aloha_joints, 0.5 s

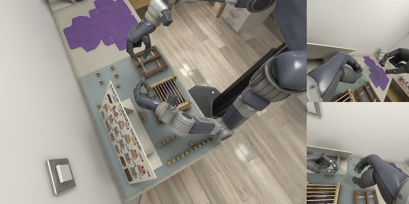R joints 0 89 -58 74 57 -84 57, 544 131 333, -6 30 -95, 97 26 2, 17, tips 15 31 124, 23 63 125, 6 63 125, -10 40 67, -21 39 60. L joints 62 29 -38 107 72 -69 44, 523 221 271, 30 -91 -29, -95 -32 3, 0, tips 15 -41 124, 24 -52 126, 7 -52 124, -10 -43 56, -22 -41 51. Torso joints 568. Base. Camera 431 481 813, 6 -32 -94, -99 -15 -1
[1.085, 0.512, -0.666, 1.875, 1.250, -1.197, 0.759, 0.00, 0.015, -0.041, 0.124, 0.024, -0.052, 0.126, 0.007, -0.052, 0.124, -0.010, -0.043, 0.056, -0.022, -0.041, 0.051, -0.003, 1.551, -1.020, 1.285, 0.998, -1.460, 0.990, 0.18, 0.015, 0.031, 0.124, 0.023, 0.063, 0.125, 0.006, 0.063, 0.125, -0.010, 0.040, 0.067, -0.021, 0.039, 0.060, 0.568, 0.000, 0.000, 0.000]

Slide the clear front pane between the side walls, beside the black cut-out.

[1.085, 0.512, -0.665, 1.874, 1.251, -1.197, 0.759, 0.00, 0.019, -0.072, 0.107, 0.020, -0.038, 0.120, 0.005, -0.039, 0.117, -0.011, -0.042, 0.056, -0.021, -0.041, 0.052, -0.027, 1.540, -1.027, 1.254, 0.994, -1.483, 1.028, 0.18, 0.015, 0.031, 0.124, 0.023, 0.063, 0.125, 0.006, 0.063, 0.125, -0.010, 0.040, 0.067, -0.021, 0.039, 0.059, 0.568, 0.000, 0.000, 0.000]
